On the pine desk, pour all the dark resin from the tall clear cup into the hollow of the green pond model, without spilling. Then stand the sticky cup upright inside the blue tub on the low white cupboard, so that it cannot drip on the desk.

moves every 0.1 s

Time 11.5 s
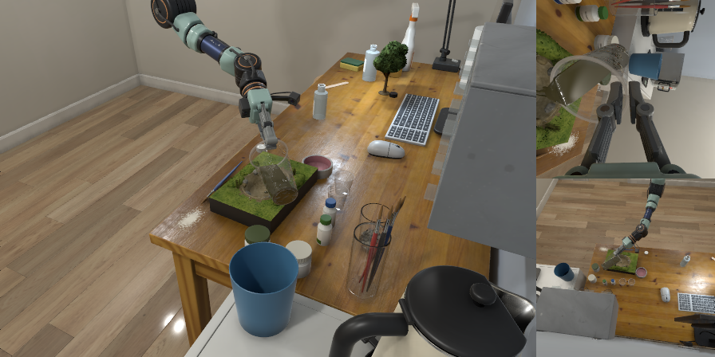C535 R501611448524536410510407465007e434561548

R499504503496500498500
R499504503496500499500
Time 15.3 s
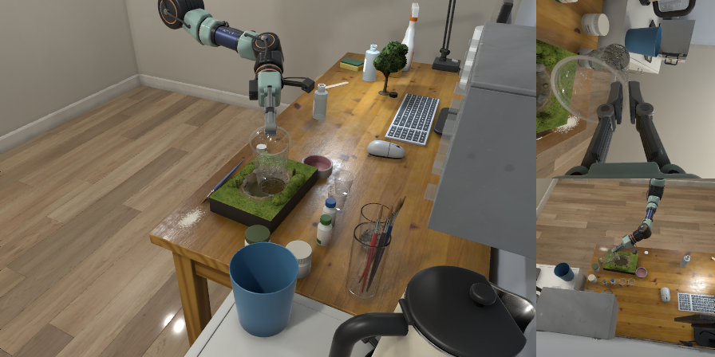C535 R501600445499545411500411455007e441560542

R504467480520522498500
R503468480520523497500
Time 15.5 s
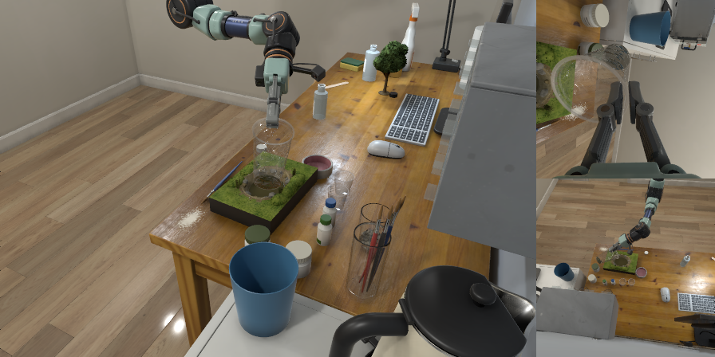C535 R502593441488557419491418444007e449558536

R502470481520524496500
R501473482519525494500
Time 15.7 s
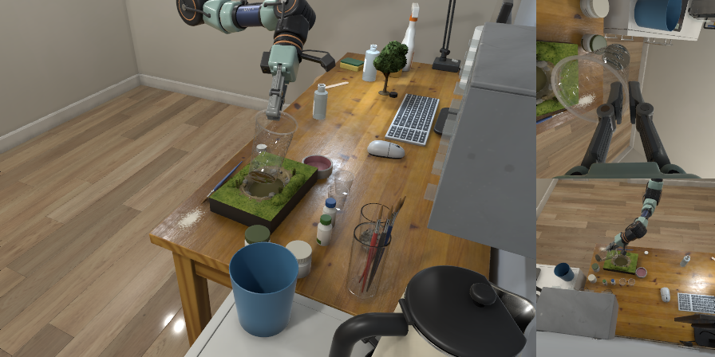C535 R503587437478568430479427435007e458554527

R500477484518525493500
R499479485517526492500
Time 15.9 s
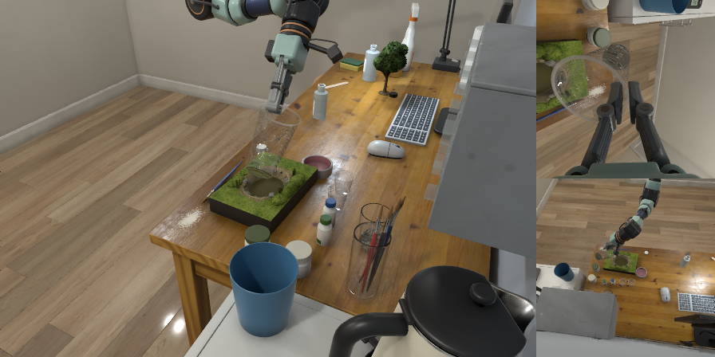C535 R503582434471577444464437432007e465548518

R500481487516526491500
R500484489514526489500
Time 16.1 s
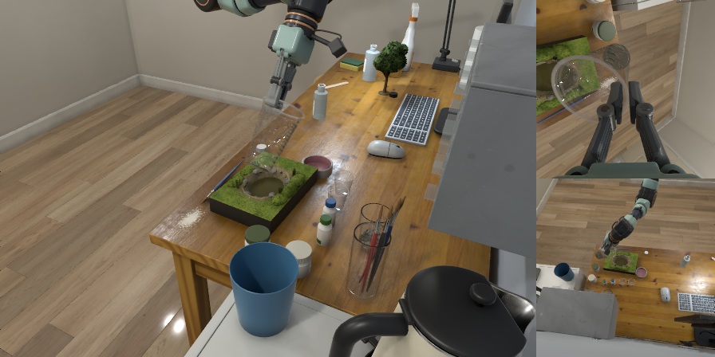C535 R503578431467585459448447433007e470541510

R500486490513525488500
R500489492511525487500
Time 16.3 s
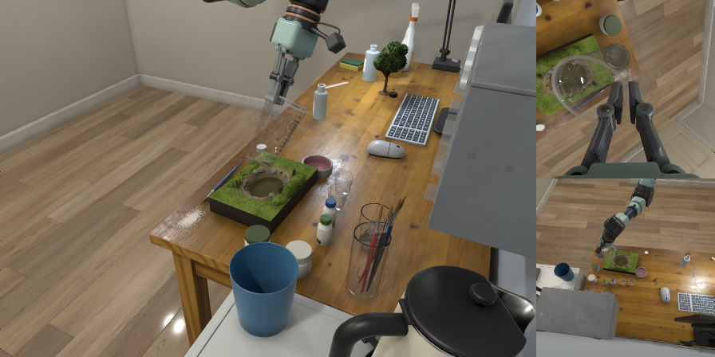C535 R503575429469591472432458439007e472534503

R501490493510525487500
R502493495509526486500
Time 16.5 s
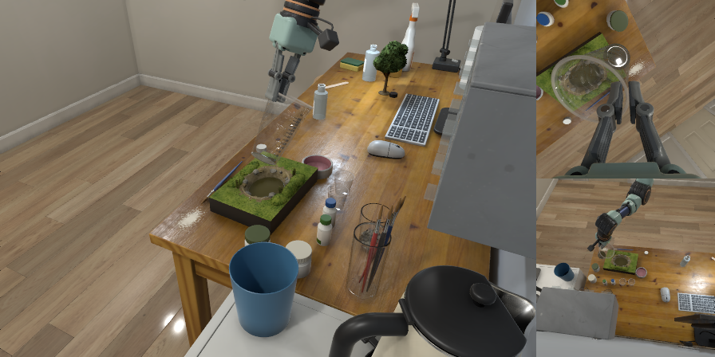C535 R503574428472594481422466447007e472529497

R503494496507526485500
R504496498505526484500
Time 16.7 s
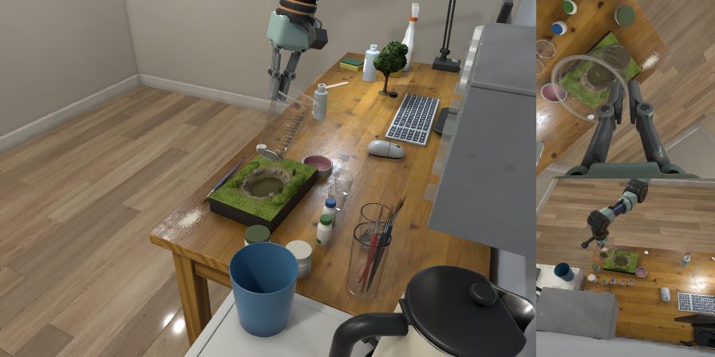C535 R504572427481598493409480465007e471526493

R505498498504526484500
R507500498503526484500
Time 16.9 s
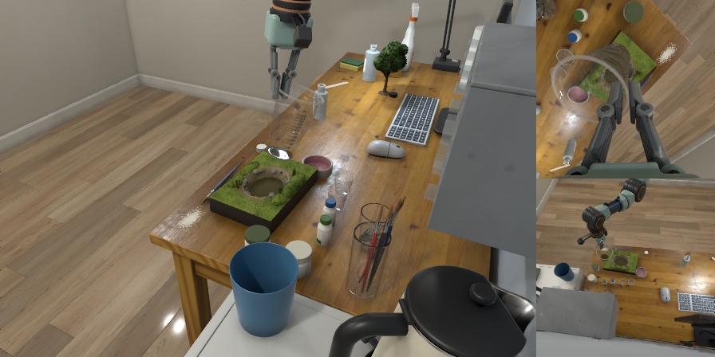C535 R505572427491600498402491482007e469525491

R508501499501525484500
R507502500500522486500
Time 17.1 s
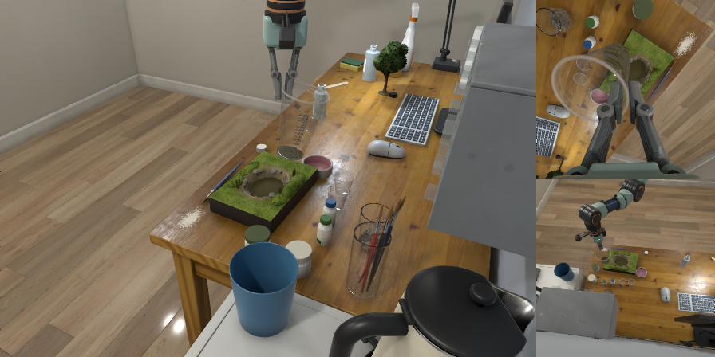C535 R507572426502600500400502500007e467527491

R507503500499519488500
R506502499499516491500
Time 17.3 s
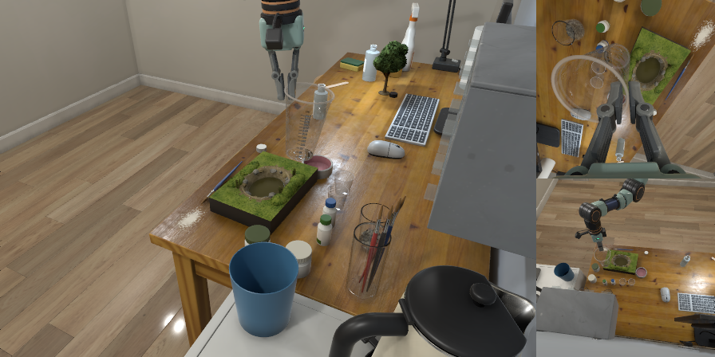C535 R508572426511599499402511514007e464530492

R504502499499511494500
R503501499499506497500
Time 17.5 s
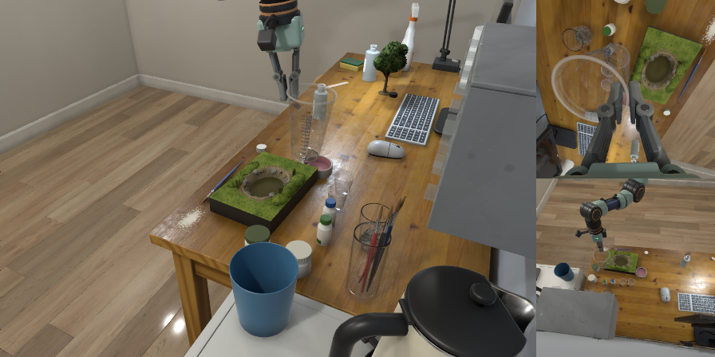C535 R509572426515599497404515523007e463531493

R501501500
hold
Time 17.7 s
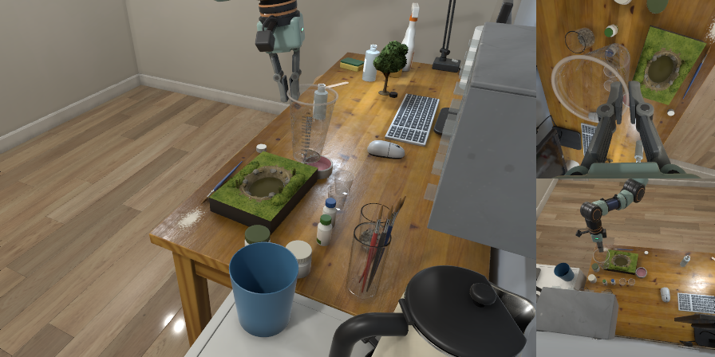C535 R510573426516599496404516525007e463532493

hold
B499498500
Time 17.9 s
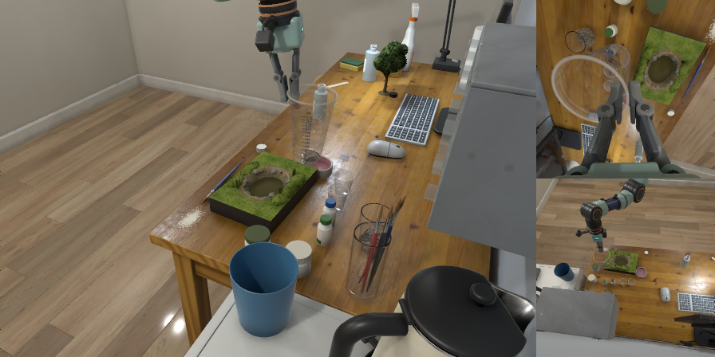C535 R509573426516599496404516524007e463532493

B498489500
B495477500
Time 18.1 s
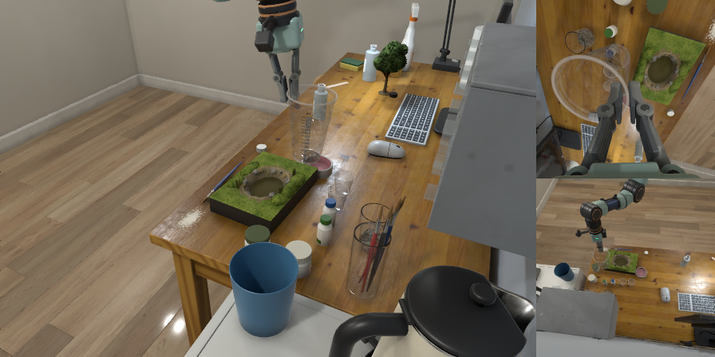C535 R509573425516599496404516524007e463532492

B492464500
B489454500
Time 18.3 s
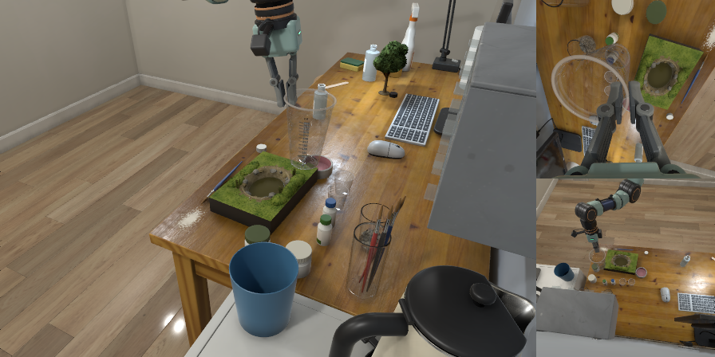C535 R507573418516599496404516524007e461532485

B487445500
B485438500
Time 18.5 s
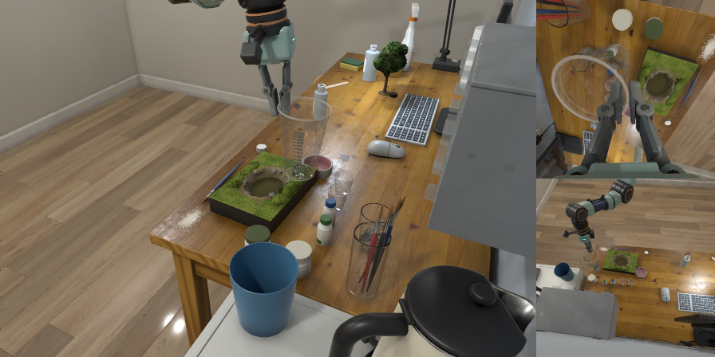C535 R504573408516599496404516524007e457532475

B485434500
B485432500
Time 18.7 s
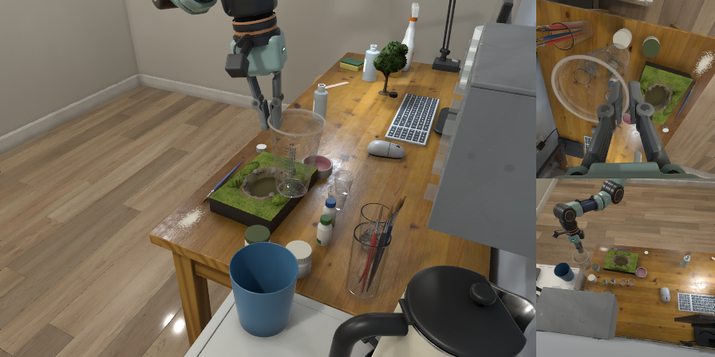C535 R499573395516599496404516524007e453532462

B485434500
B485439500
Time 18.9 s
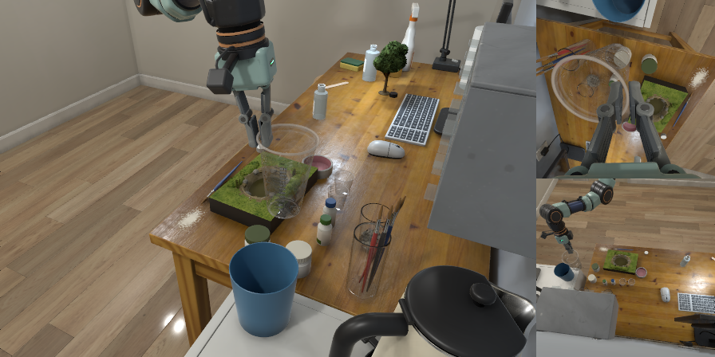C535 R495573381516599496404516524007e449532448

B487445500
B489453500
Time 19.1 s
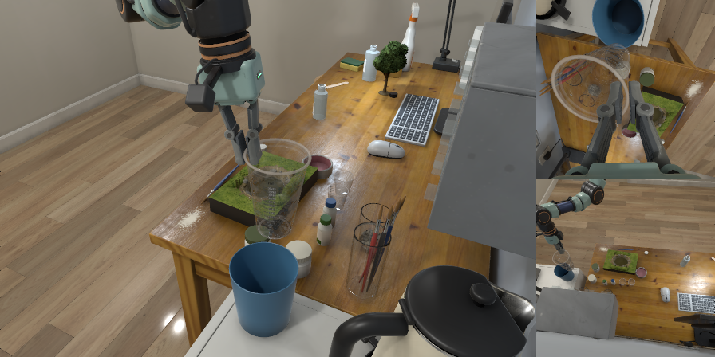C535 R491573369516599496404516524007e445532437

B492463500
B494475500
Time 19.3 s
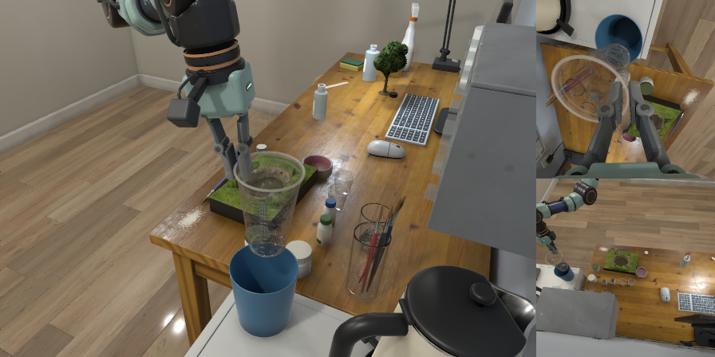C535 R489573362516599496404516524007e443532428

B497488500
hold
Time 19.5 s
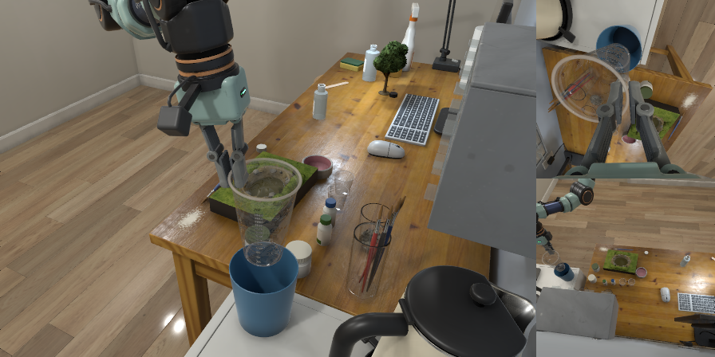C535 R488573358516599496404516524007e442531425

hold
hold
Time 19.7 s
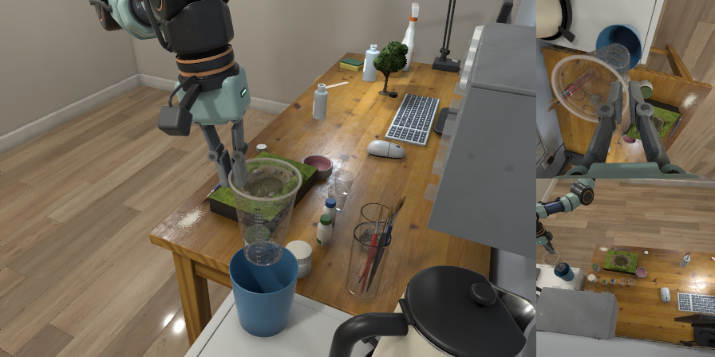C535 R488573358516599496404516524007e442532426

hold
hold
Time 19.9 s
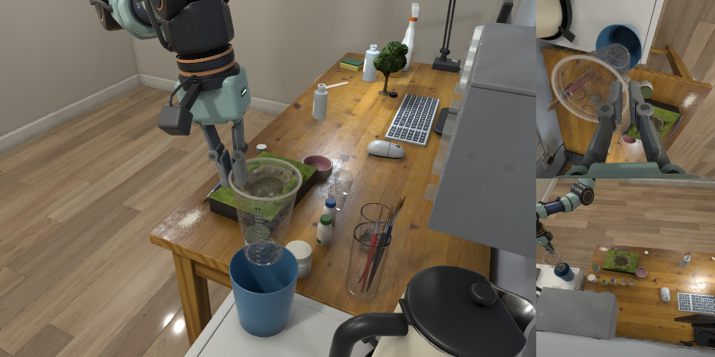C535 R488573358516599496404516524007e442532426

R500506500
R500512499
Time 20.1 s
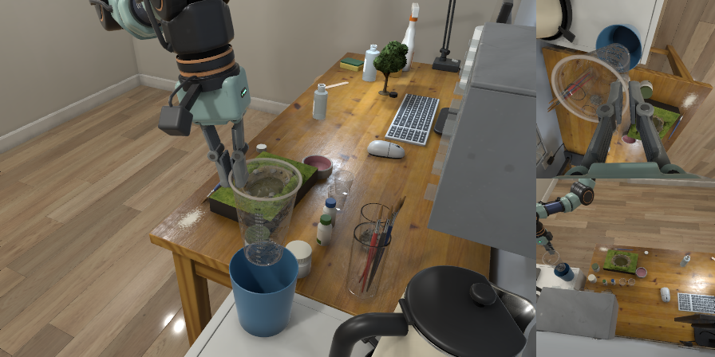C535 R488573358516599496404516524007e442532426

R499520498499500499500
R499524496498501497500
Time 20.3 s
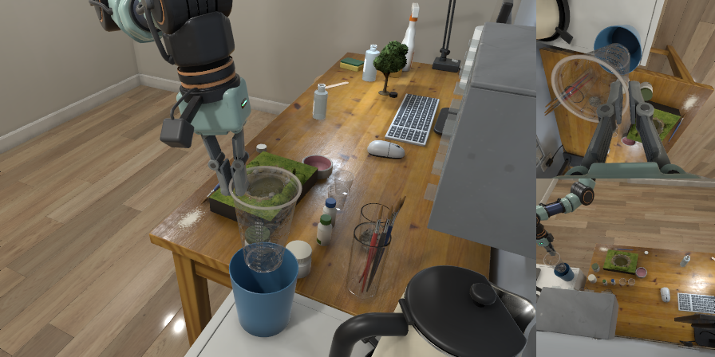C535 R488577358516599496404517524007e441532426

R498530497498501497500
R499533497498500498500
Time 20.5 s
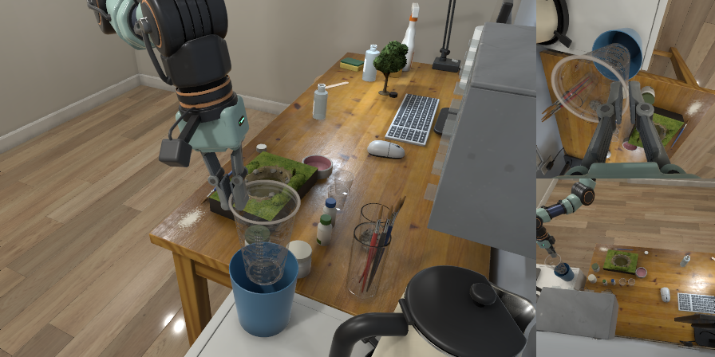C535 R488583357518598495405519525007e440534427

R499536498
R500535499
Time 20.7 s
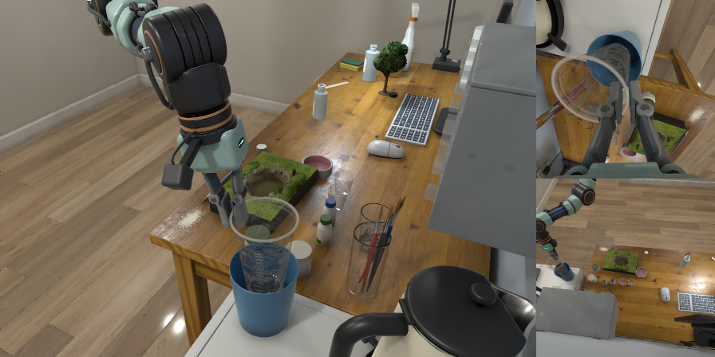C535 R488590357519598494405520524007e440534427

R500531500
R500527500
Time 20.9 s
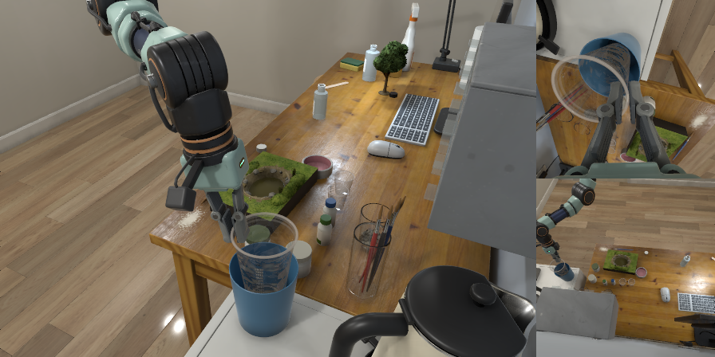C535 R488597357519598494405520524007e440534427

R499522500
R499517500
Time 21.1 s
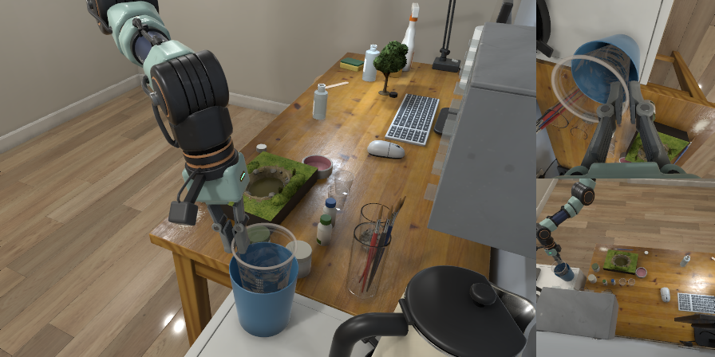C535 R488602357519598494405520524007e440533426

R500513500
R500509500
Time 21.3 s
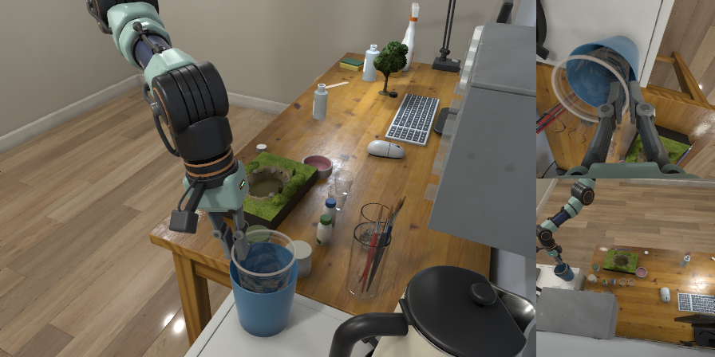C535 R488605357519598494405520524007e440533426

R500506500
R500504500
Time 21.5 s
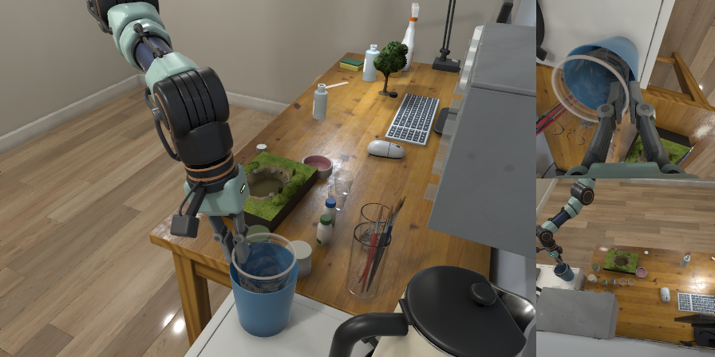C535 R488606357519598494405520524007e441532426

hold
hold
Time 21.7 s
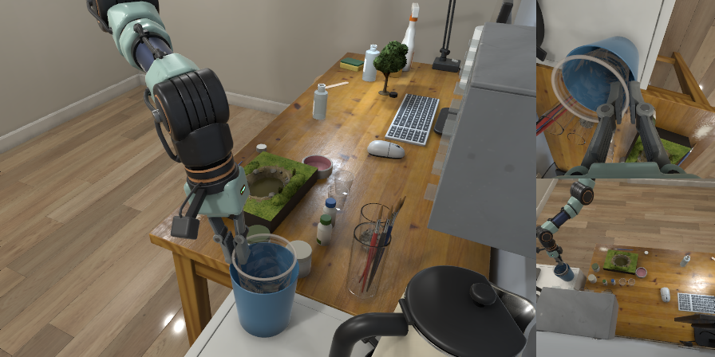C535 R488606356519598494405520524007e441532425

hold
R499501501500500500519
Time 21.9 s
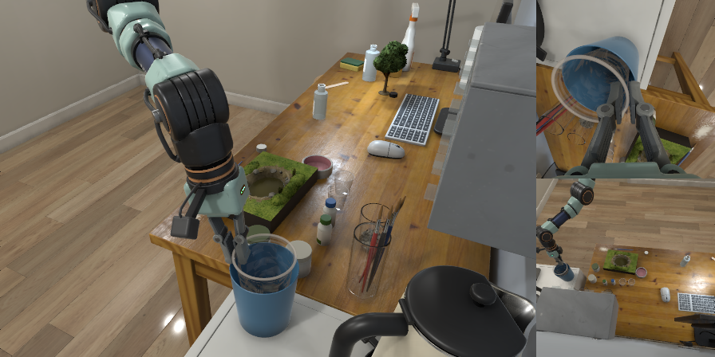C535 R488606356519598494405520524007e441532425

hold
hold
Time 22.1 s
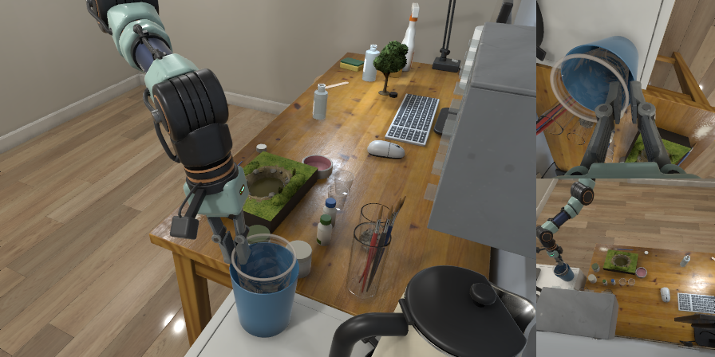C535 R488606357519598494405520524015e440533426

hold
hold
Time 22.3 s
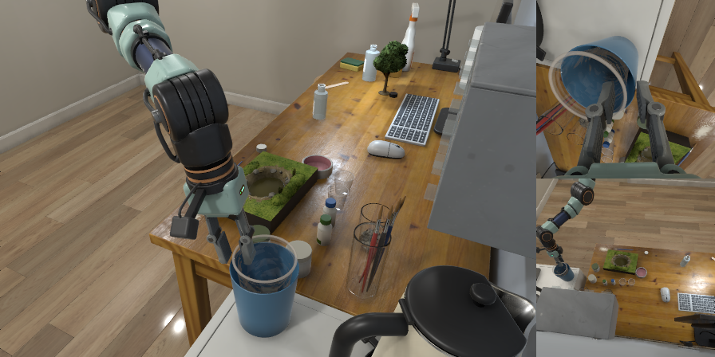C535 R488606357519598494405520524026e440533426

hold
R500498500500500500508
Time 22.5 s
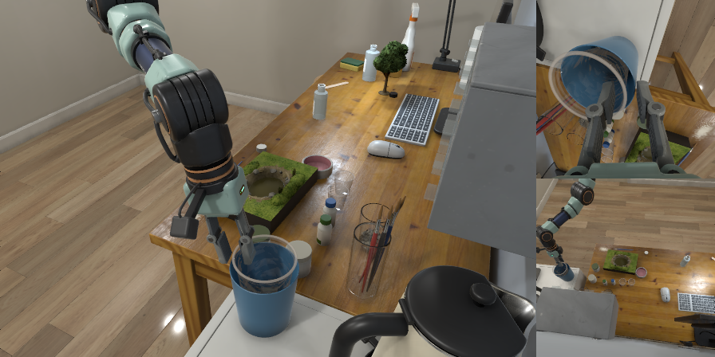C535 R488606357519598494405520524026e440533426

R500493500
R499485500500500500514
